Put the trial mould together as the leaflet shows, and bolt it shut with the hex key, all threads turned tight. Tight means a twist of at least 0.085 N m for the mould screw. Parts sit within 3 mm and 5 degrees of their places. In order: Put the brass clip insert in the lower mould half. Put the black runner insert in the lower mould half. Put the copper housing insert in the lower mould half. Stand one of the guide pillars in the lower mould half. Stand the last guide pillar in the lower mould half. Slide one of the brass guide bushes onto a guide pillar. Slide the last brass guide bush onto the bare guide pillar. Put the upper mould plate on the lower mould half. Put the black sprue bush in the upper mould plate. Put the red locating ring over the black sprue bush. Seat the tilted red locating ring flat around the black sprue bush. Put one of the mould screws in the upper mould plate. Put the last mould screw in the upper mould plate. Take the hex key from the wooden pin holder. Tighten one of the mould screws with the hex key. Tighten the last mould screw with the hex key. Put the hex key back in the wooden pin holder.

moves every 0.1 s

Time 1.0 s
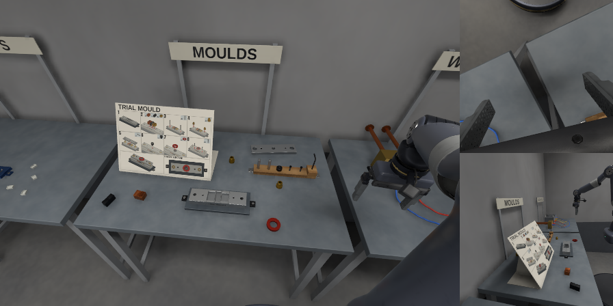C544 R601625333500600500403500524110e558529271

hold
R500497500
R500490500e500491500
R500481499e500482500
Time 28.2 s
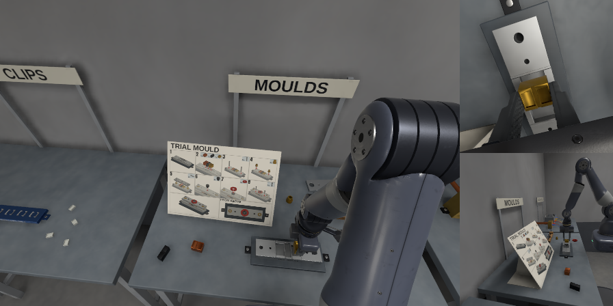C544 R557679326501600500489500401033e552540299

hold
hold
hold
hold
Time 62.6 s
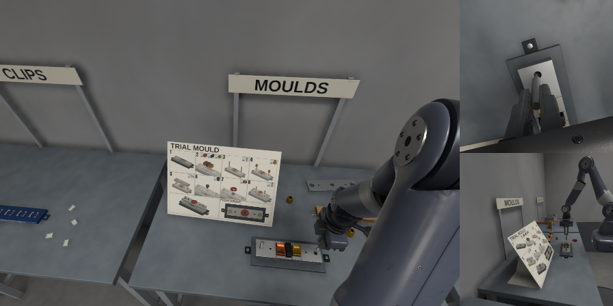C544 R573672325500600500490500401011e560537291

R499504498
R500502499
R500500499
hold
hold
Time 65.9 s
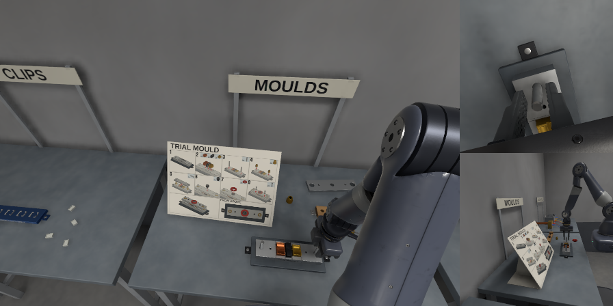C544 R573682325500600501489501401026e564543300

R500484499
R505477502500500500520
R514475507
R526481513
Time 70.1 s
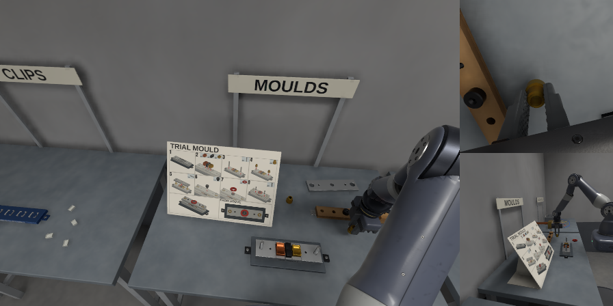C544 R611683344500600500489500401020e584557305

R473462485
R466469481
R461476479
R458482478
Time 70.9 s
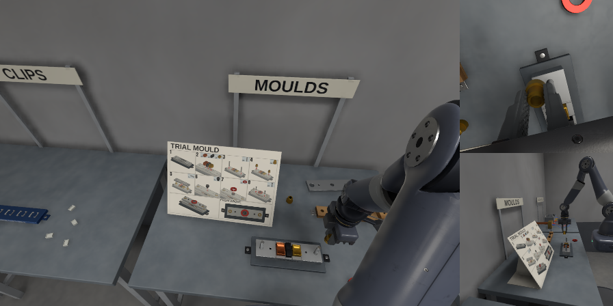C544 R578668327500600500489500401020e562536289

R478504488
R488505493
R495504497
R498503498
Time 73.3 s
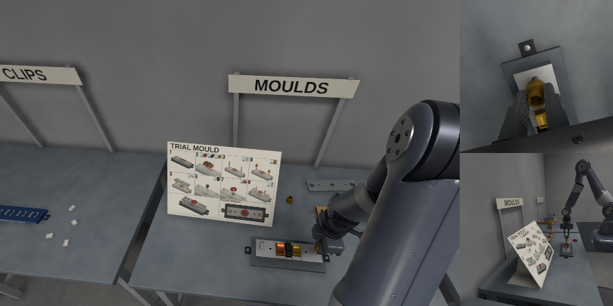C544 R573678324500600500489500401020e561540296

R501513500
R500512499
R500512499
R500511499
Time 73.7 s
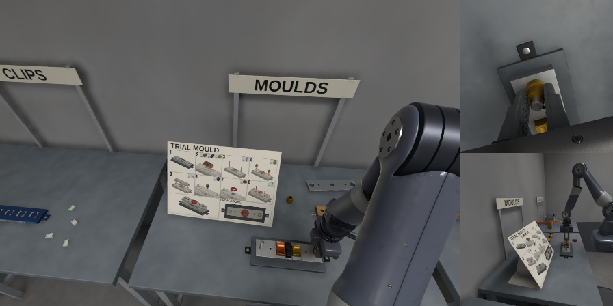C544 R573684324500600500489500401020e563544301

R500506500
hold
R500500499
hold
R500501499500500500515
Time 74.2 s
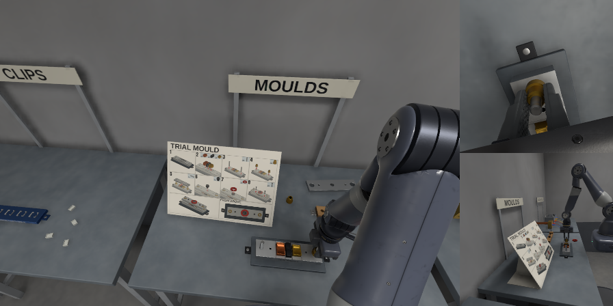C544 R573684324500600500489500401020e564545302

hold
hold
hold
R500497500
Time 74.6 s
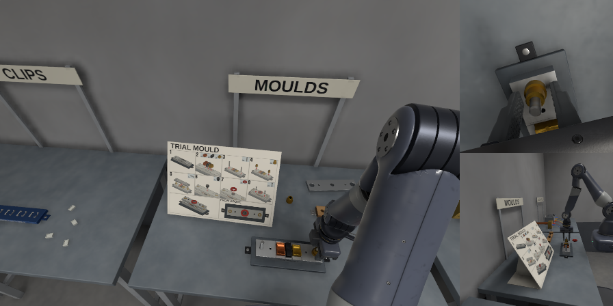C544 R573685324500600500489500401035e564545302

R500488500
R500478500500500500511
R500471504
R498470513
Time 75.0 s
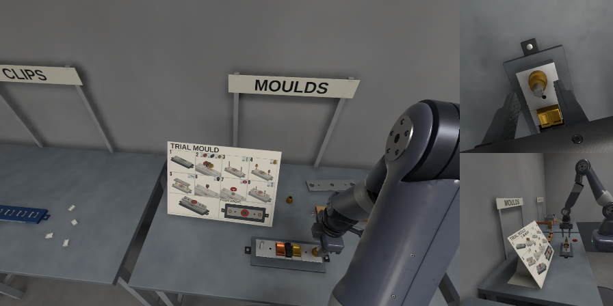C544 R573675326501600500489500401046e561540296

R495478531
R493490547
R492500554
R491505554
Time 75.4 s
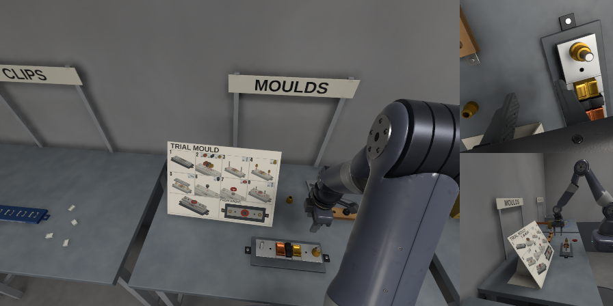C544 R570671346501600500489500401046e557541299

R491509554
R491511553
R492514552
R492516551
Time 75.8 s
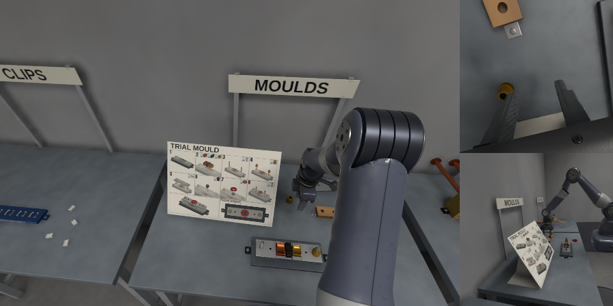C544 R566677369501600499489499401046e556553313

R493517543
R495517533
R497513520
R499509509
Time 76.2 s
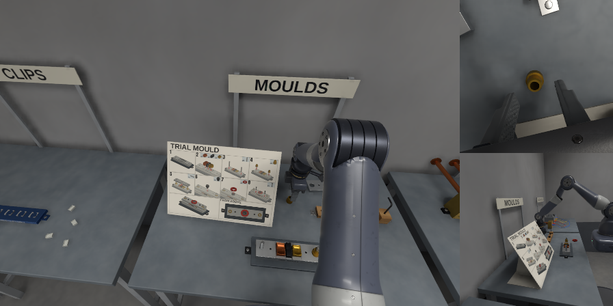C544 R564683382500600500489500401046e555564323

hold
R500501499
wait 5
R501499498
hold
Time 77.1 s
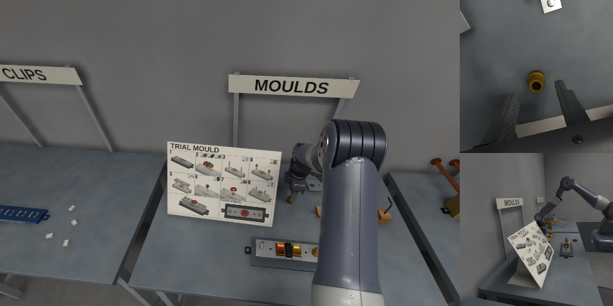C544 R564684382500600500489500401046e555565324

hold
R500499499
hold
R500504499
R500514499
R501520499
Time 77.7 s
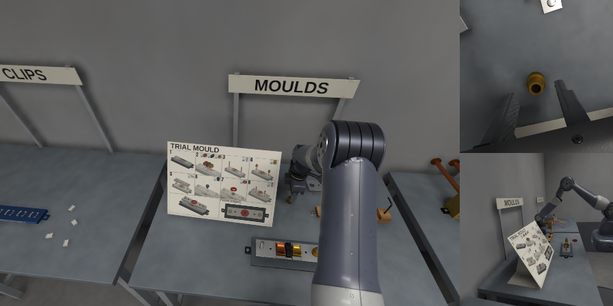C544 R564687382500600500489500401046e555567325

R501520499
R500514499
R500505499
hold
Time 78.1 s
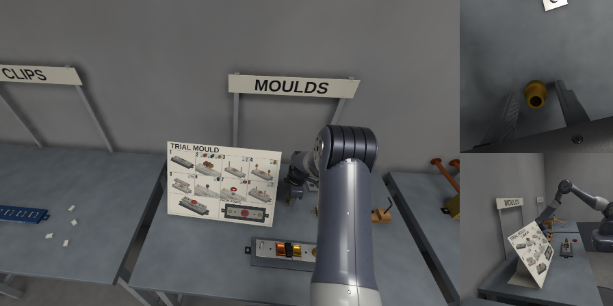C544 R564693382500600500489500401046e555571327

R500499499501500501460
R500499499501500501460
R501499499500500500460
R501499499500500500466
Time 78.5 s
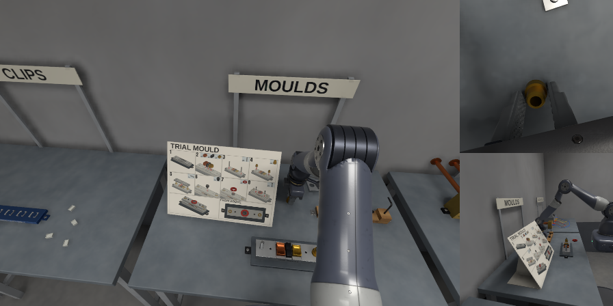C544 R564693382500600500489500401025e555571327

R500499499500500500500
hold
R500497499
R500488494
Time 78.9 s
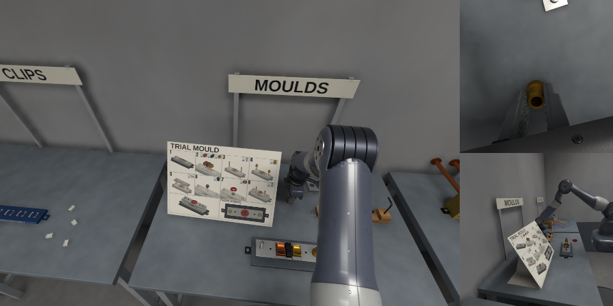C544 R564693382500600500489500401020e555570327

R498477486
R494469473
R490466462
R485468456
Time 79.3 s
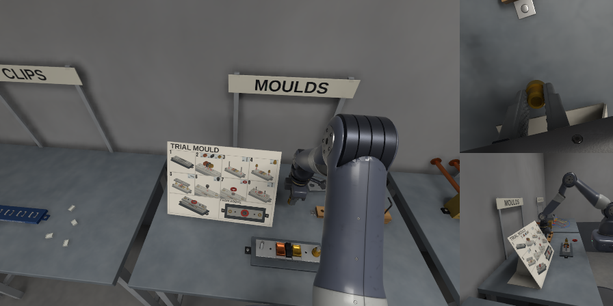C544 R562681372500600501489501401020e553557318

R481471453
R478476452
R475479451
R473483452
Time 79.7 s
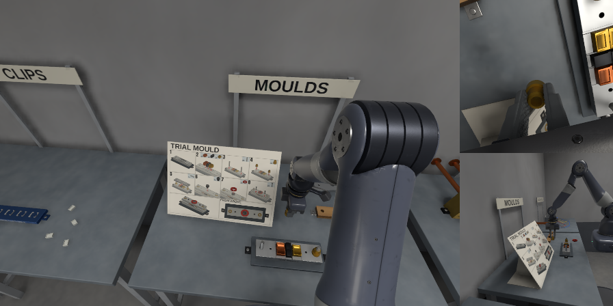C544 R552671352500600501489501401020e548543303

R470486451
R468491453
R466494455
R464500465
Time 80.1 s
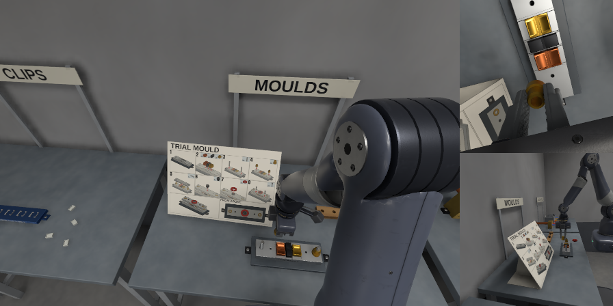C544 R538666332500600501489501401020e541534289

R465506476
R476509492
R489508506
R497505510
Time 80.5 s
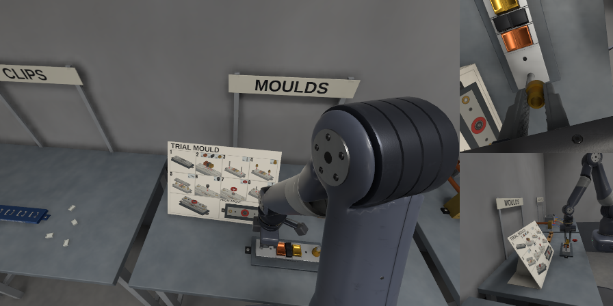C544 R528669327500600500489500401020e535535290

R500503506
hold
hold
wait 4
R501502500
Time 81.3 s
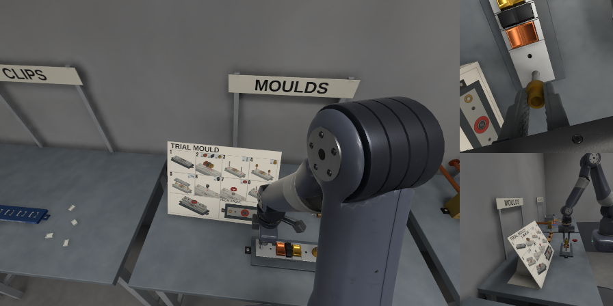C544 R527670329500600500489500401020e535536292

R501506500
R501507500
R501506499
R501508499
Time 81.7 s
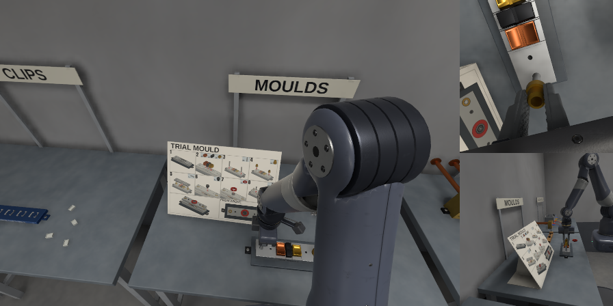C544 R528673329500600500489500401020e535538294

R501510499
R501512500
R501512500
R500513499
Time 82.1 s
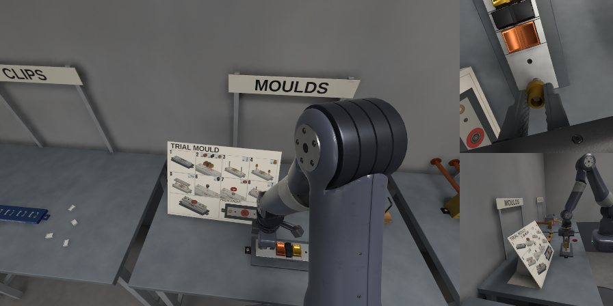C544 R528678329500600500489500401020e534541299

R500513499
R501512499
R501510500
R501506500
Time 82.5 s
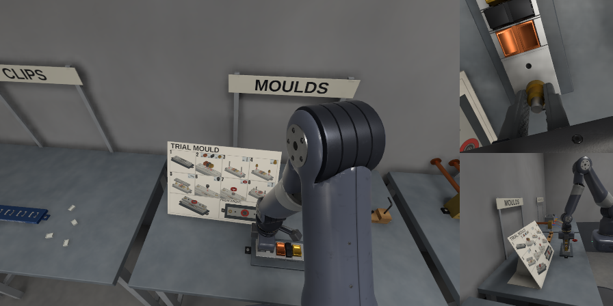C544 R528684329500600500489500401020e533545304

R500502499500499499500
hold
R501500499500500500500
hold
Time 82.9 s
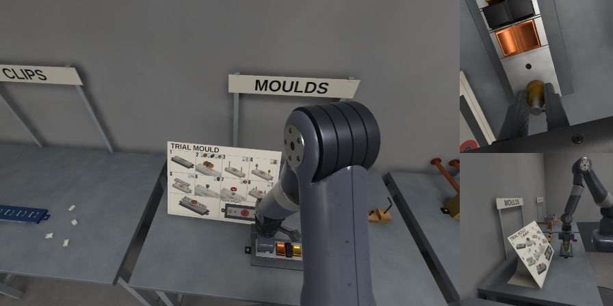C544 R528684329500600500490500401020e532545305

hold
R500500499500500500515
hold
hold
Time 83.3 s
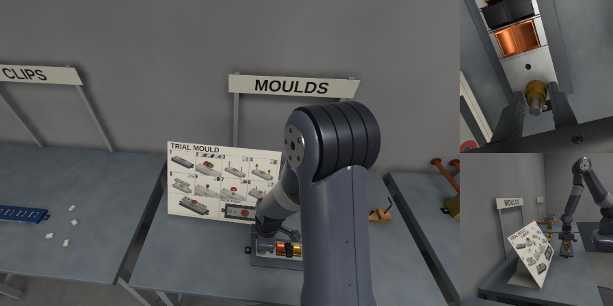C544 R528685329500600500490500401035e532545305

R501499500
R501497500
R501489500
R501479500500500500540
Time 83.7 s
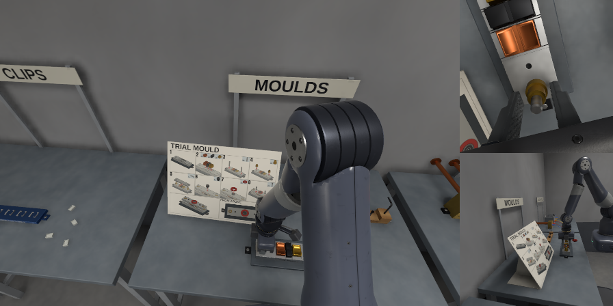C544 R528683329500600500490500401035e533544303

R503470501500500500540
R508466505500500500540
R521470516500499500535
R533479527500498500500
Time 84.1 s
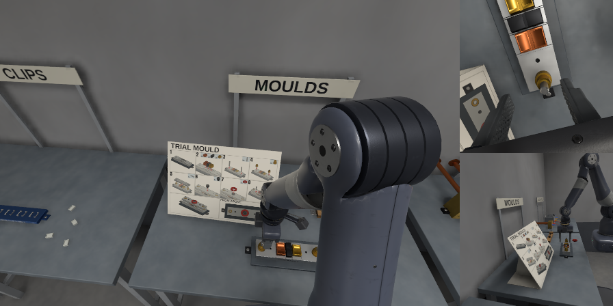C544 R532670333500600501491501400063e537537293

R541487533
R543494534500499500500
R543498534500498500500
R543501535
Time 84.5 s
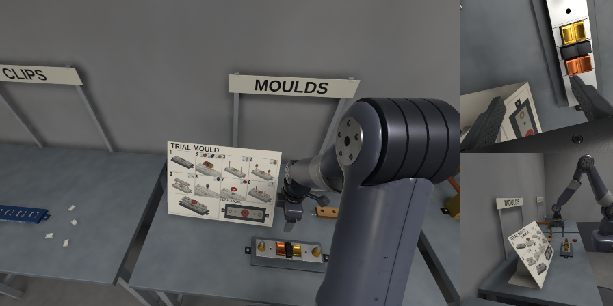C544 R550666347500600500493500400080e547539298

R543503535
R543505534501498499500
R543506534
R542507534500498500500
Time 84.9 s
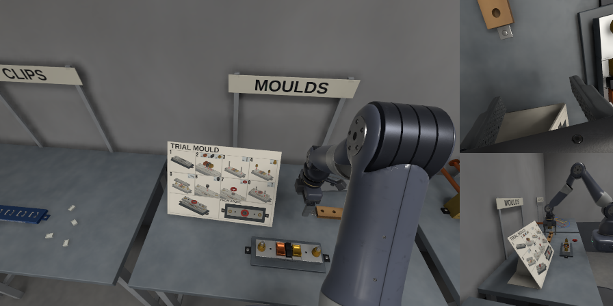C544 R568668362500600500495500400080e556547307

R541508534
R542509534501499500500
R542510534501499499500
R542511533501498499500
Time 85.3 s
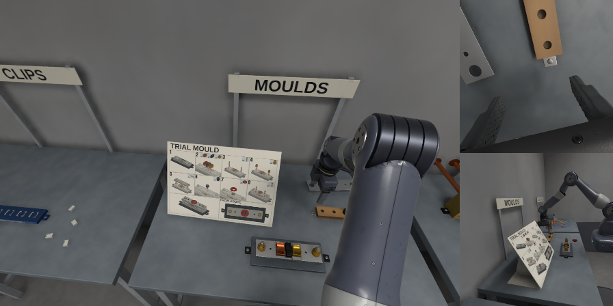C544 R586672377500600500497500400080e566559316

R542513534
R541514533501499500500
R540516533501499500500
R539517532501498500500
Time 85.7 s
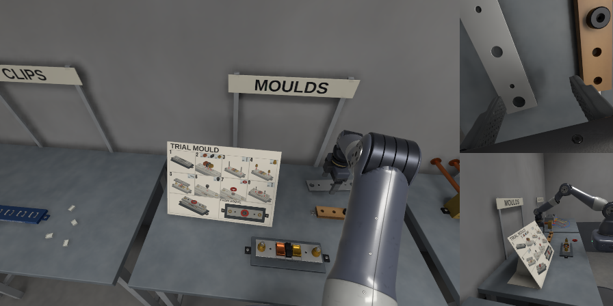C544 R604679392499600500500500400080e576577325

R532518526
R525519520
R514514512500499499500
R506509505
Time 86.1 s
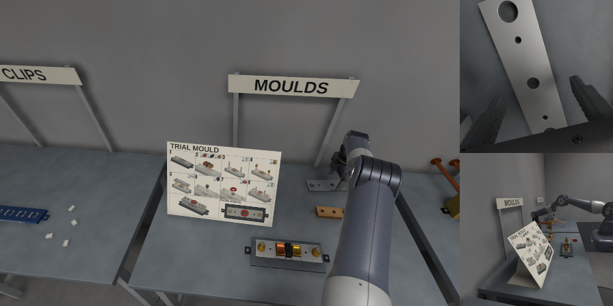C544 R615686401499600500501500400080e581597330

R501504501
hold
R500499499501500500500
hold
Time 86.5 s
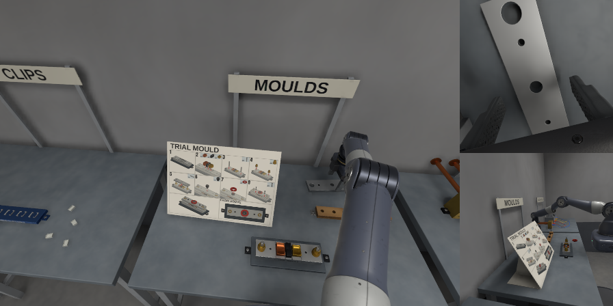C544 R616688401500600500502500400080e581598330

hold
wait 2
R499499500
hold
R499499499
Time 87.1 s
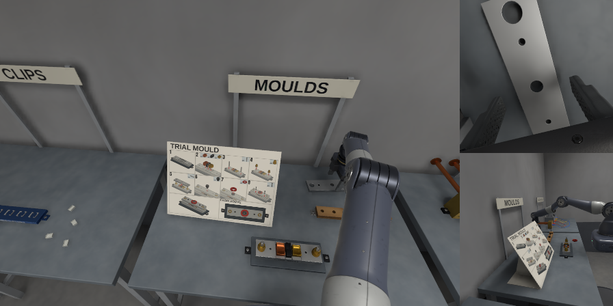C544 R616688401500600501502501400080e581598330

hold
hold
hold
R500508499
R500516499
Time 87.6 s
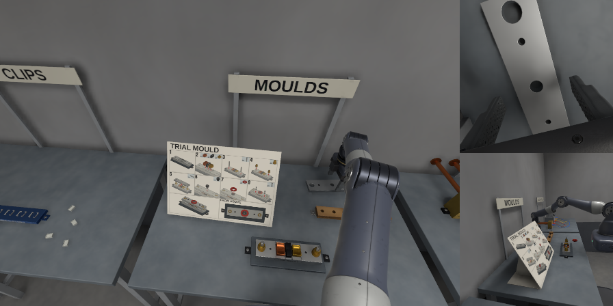C544 R616689401500600501502501400080e581599330

R500519499
R500515500
R500509499
hold
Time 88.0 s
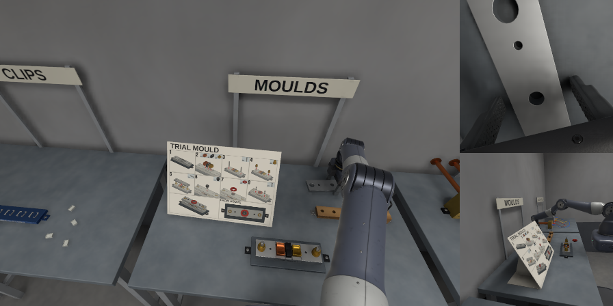C544 R616696401500600500502500400080e582604331

hold
R500498499500500500460
R500499499500500500460
R500499499500500500460
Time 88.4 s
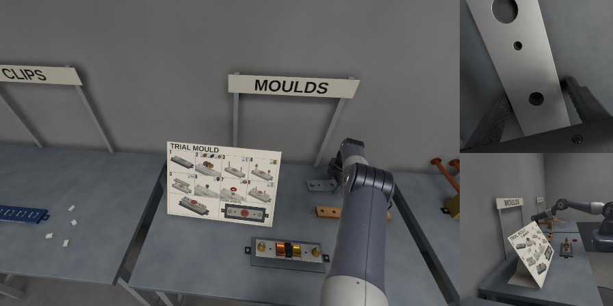C544 R616696401500600500502500400066e582603331

R500499499500500500460
R499499499500500500460
R499499499500500500490
R499497499500500500490
R499488499500500500490
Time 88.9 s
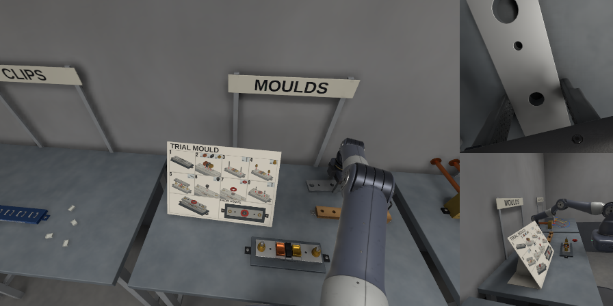C544 R615696401500600500502500400058e582603331

R498475497
R492462490500501500500
R484455481500502500500
R476458472500502500500
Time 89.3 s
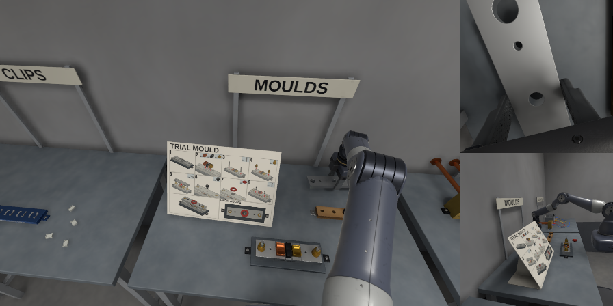C544 R612682397500600500500500400058e579587327

R471465466500502500500
R468474462
R467479461500501500500
R465483459500502500500
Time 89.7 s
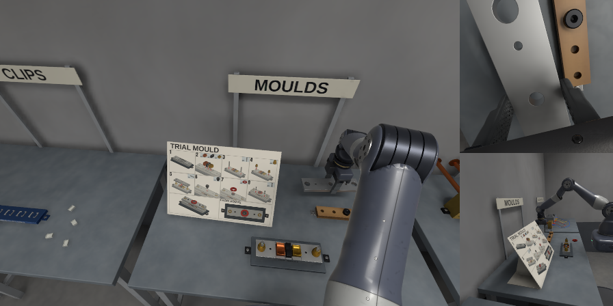C544 R598671382500600501498501400058e571563317

R465486459
R465488458499502501500
R464490458
R465493459500502500500
